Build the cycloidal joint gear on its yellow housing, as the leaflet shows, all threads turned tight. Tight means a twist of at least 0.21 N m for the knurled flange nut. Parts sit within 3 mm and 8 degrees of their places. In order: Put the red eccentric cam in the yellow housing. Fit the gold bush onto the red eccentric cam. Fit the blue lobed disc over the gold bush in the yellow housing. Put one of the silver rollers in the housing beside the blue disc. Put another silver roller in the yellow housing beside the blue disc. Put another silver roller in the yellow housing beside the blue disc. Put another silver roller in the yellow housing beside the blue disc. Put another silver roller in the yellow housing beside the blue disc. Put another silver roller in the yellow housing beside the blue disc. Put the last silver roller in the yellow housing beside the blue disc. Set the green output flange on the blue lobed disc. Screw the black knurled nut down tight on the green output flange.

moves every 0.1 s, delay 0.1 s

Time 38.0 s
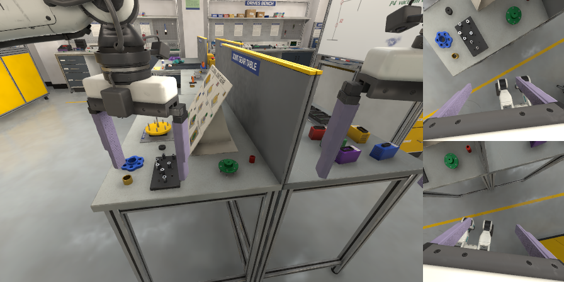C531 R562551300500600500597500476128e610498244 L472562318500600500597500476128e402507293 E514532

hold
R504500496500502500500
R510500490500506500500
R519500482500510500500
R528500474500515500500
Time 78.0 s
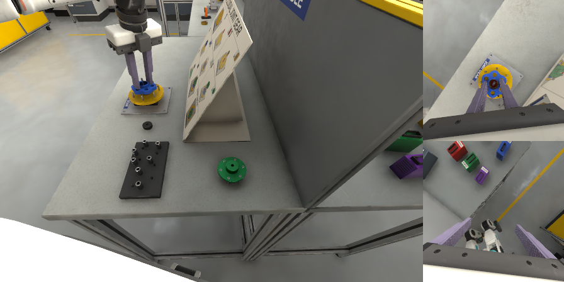C549 R600545266500600500557500418128e631511206 L447583379482598512570504571035e414516311 E515549

L500501500504500500500
L500501500504500500500
hold
L500501500
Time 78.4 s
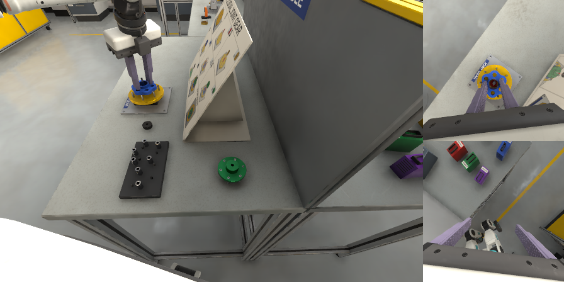C549 R600545266500600500557500418128e631511206 L447583379482597517570500572035e412515309 E515549

hold
hold
L500506500
L500510500
L500514500
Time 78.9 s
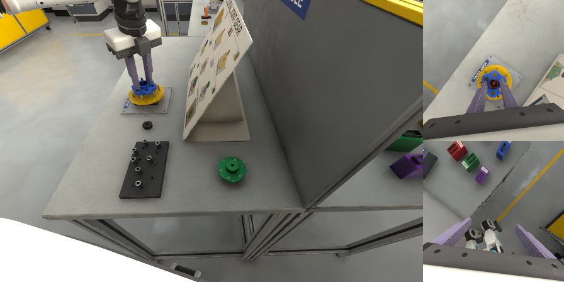C549 R600545266500600500557500418128e631511206 L447584379482597518570500572035e411515309 E515549

L499514501
L498514501
hold
hold
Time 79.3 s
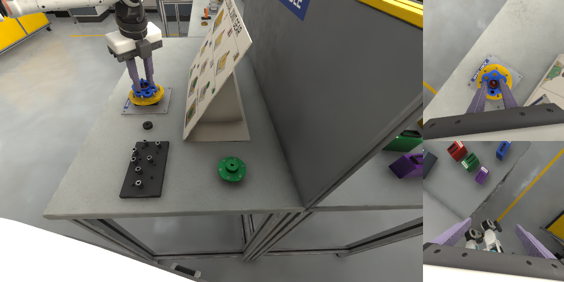C549 R600545266500600501557501418128e631511206 L447585380482597518570499572035e411516310 E515549

hold
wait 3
L499508502
L499503502
L499497501
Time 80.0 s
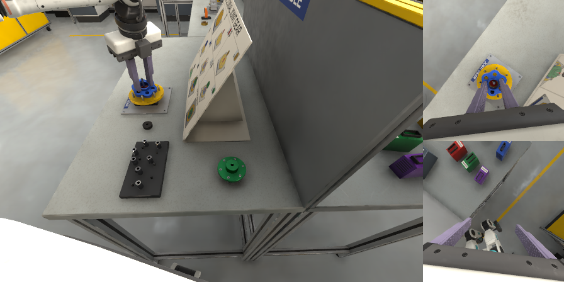C549 R600545266500600500557500418128e631511206 L447584379482597518570500572035e411516310 E515549

L499492501
L500489501
L500492501
hold
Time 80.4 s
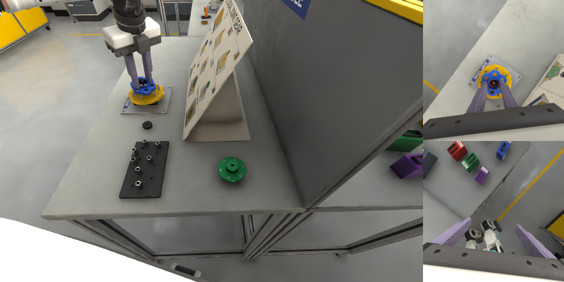C549 R600545266500600500557500418128e631511206 L447581379482597517570500572035e412514309 E515549

L500499500
hold
hold
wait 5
L500500500496500496500
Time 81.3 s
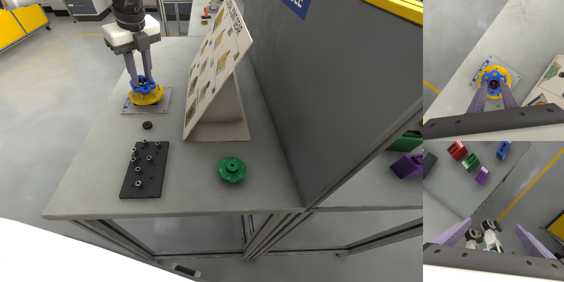C549 R600545265500600500557500418128e631511206 L447581379482597517570500572035e412514309 E515549

L500500500492499492500
L499501500489498490500
L499502501487498491500
L500502503487499494500
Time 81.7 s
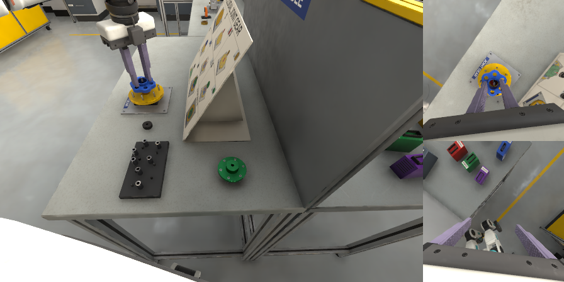C549 R600545266500600500557500418128e631511206 L447581379495600501568502573035e416518312 E515549

L501503503489499498500
L500504501493500500500
L500504500
L499503499
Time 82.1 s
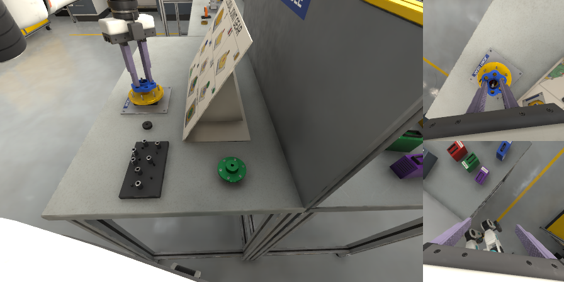C549 R600545266500600500557500418128e631511206 L447582380498599490569509572035e426521316 E515549

L499503497
L499504497503499501500
L499504498505499501500
L499504499505500500500
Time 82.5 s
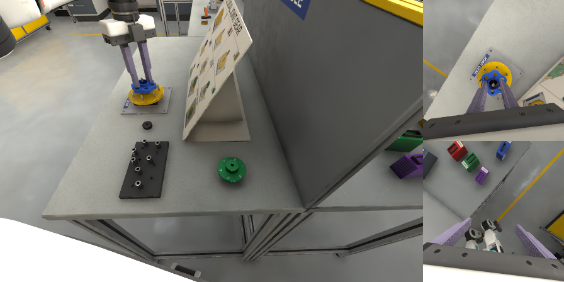C549 R600545266500600500557500418128e631511206 L447583379497600495568506573035e420520314 E515549

L499504499505500500500
L499504499505500500500
L499505500504500500500
hold
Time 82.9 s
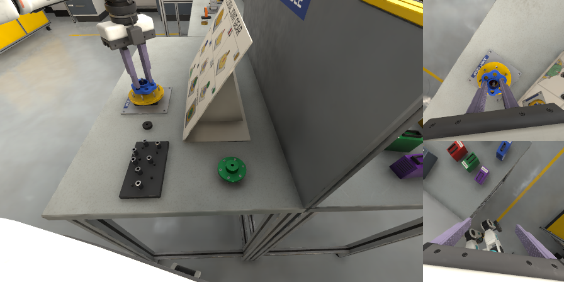C549 R600545266500600500557500418128e631511206 L447582379497600502569501573035e415518312 E515549

hold
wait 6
L499501500
L499498500
L499496500
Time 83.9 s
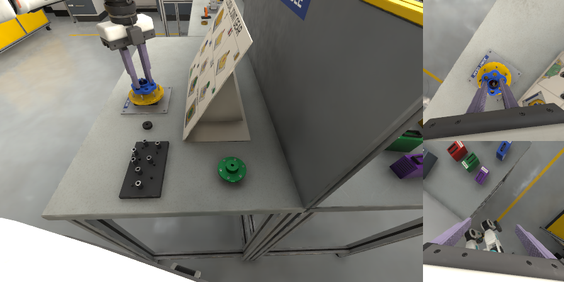C549 R600545265500600500557500418128e631511206 L447582379497600502568501573035e414518311 E515549

L499496500
hold
L500499501
hold
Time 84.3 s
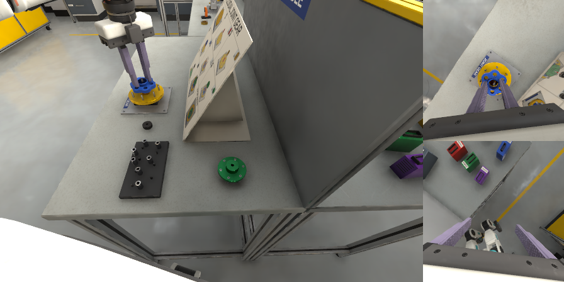C549 R600545265500600500557500418128e631511206 L447581379497600502568501573035e414518311 E515549

hold
hold
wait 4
L500501500496499497500
L500501501492499496500
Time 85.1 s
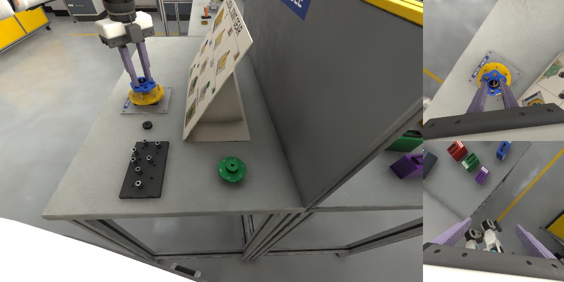C549 R600545266500600500557500418128e631511206 L447581379498600500568501573035e416518312 E515549

L500502502489499497500
L501502502490500499500
L501503501494500500500
L500504500
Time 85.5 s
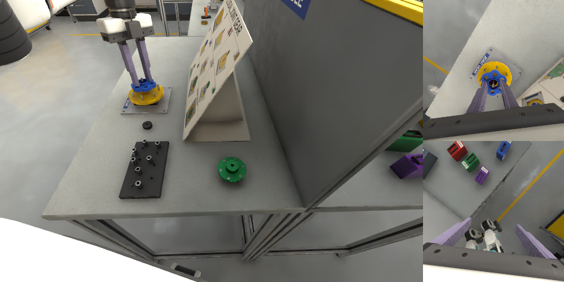C549 R600545265500600500557500418128e631511206 L447582380501599486568509573035e429522316 E515549

L499503499
L499503498
L499504498502500500500
L499504497504500500500
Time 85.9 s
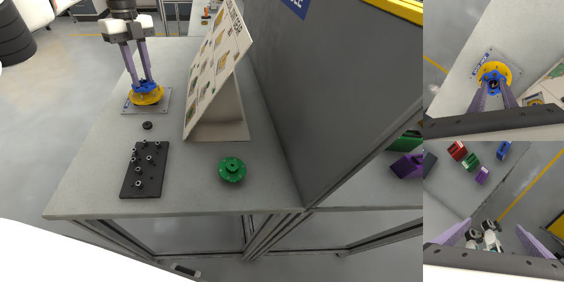C549 R600545266500600500557500418128e631511206 L447582380501599488568508573035e426522316 E515549

L499504498505500500500
L499504498505500500500
L499504499505500500500
L499505500504500500500
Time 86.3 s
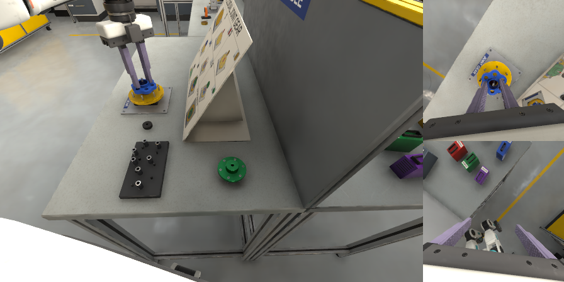C549 R600545266500600500557500418128e631511206 L447583379501600496568502573035e417520313 E515549

L499505500
hold
hold
hold
hold
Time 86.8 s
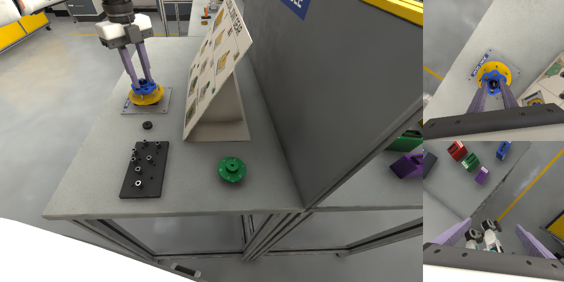C549 R600545266500600500557500418128e631511206 L447583379501600498568501573035e416520312 E515549

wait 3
L499501500
L499497500
L499496500
L500496500
hold
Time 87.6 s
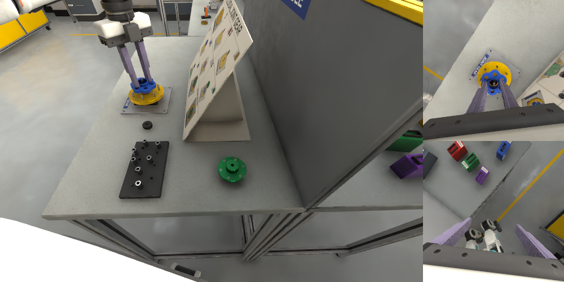C549 R600545265500600500557500418128e631511206 L447581379501600498568501573035e416519312 E515549

hold
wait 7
L499500500499499498500
L499501501498499497500
L500503501498499497500
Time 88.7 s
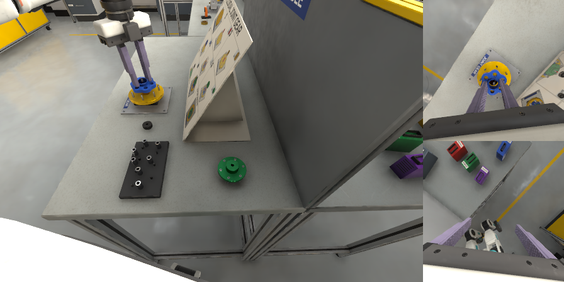C549 R600545266500600500557500418128e631511206 L447581379503600497567501574035e416520312 E515549

L501505500
L500504500
hold
L499502500
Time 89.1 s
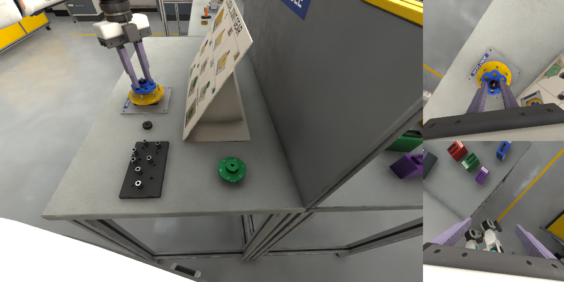C549 R600545266500600500557500418128e631511206 L447583379505600496567500574035e416520313 E515549

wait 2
L500502499
L500502500
hold
L500502501
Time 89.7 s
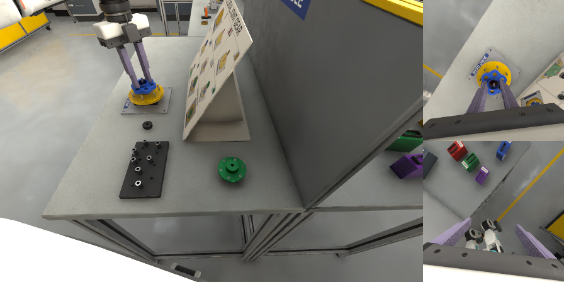C549 R600545266500600500557500418128e631511206 L447583379505600496567500574035e416520313 E515549

hold
L499502501
L499502501500500500500
L499502500
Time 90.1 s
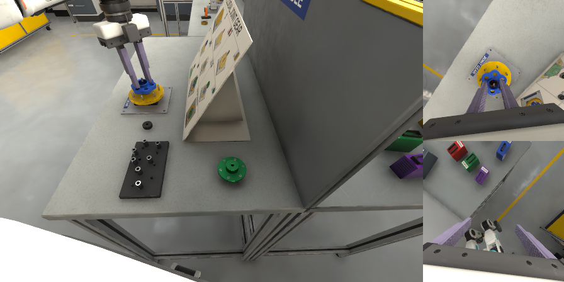C549 R600545266500600500557500418128e631511206 L447583379505600495567500574035e416521313 E515549

hold
L500502499
hold
L501502500
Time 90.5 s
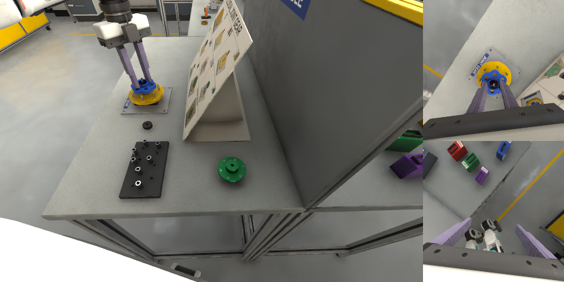C549 R600545266500600500557500418128e631511206 L447583379504600496567500574035e416520313 E515549

hold
L501502501
L500502502
L499502502
